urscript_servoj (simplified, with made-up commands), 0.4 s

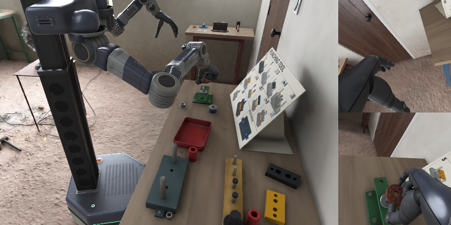R joints 31 71 -80 86 61 -61 29, 564 -37 914, -7 14 -99, 89 45 0, 26, tips 16 19 107, 16 76 108, 6 45 63, -10 43 56, -22 42 51. L joints 78 73 -54 116 70 -96 24, 425 337 1052, 0 0 -100, -100 0 0, 96, tips 15 12 123, 21 -106 124, 4 -106 125, -13 -107 122, -28 -104 102. Torso joints 550. Base. Camera 227 -1031 1425, 13 82 -55, 99 -15 0
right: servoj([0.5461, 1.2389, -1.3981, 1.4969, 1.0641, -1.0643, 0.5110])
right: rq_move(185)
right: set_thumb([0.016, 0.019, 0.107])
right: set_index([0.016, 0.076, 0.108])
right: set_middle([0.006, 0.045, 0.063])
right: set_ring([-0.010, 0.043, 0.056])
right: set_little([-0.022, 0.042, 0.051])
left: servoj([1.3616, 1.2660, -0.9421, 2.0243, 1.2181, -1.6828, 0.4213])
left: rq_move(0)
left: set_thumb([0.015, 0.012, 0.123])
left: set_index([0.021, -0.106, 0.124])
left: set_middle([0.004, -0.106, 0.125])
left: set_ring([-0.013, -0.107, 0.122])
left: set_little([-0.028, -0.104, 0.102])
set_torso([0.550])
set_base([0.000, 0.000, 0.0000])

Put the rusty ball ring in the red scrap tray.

right: servoj([0.6555, 1.2470, -1.4355, 1.6005, 1.0451, -1.0809, 0.5141])
right: rq_move(226)
right: set_thumb([0.017, 0.031, 0.104])
right: set_index([0.018, 0.064, 0.104])
left: servoj([1.3616, 1.2675, -0.9403, 2.0260, 1.2199, -1.6844, 0.4231])
